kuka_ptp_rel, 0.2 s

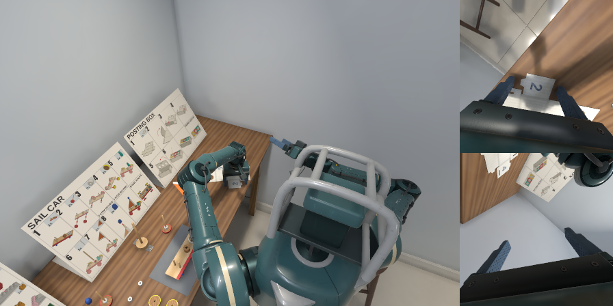R joints 55 64 -61 124 -2 -29 -67, 551 -174 980, 89 45 -1, -36 73 59, 110. L joints 104 2 -127 64 -59 66 40, 543 20 776, 0 0 -100, 18 98 0, 86. Torso joints 259. Base. Camera -194 277 1730, 68 -21 -70, -29 -96 0

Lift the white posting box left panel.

R: PTP_REL {A1 0.00, A2 -0.08, A3 -0.04, A4 -0.15, A5 0.01, A6 0.07, A7 -0.03}
L: PTP_REL {A1 -1.43, A2 0.28, A3 1.14, A4 -0.44, A5 -1.77, A6 0.29, A7 0.36}
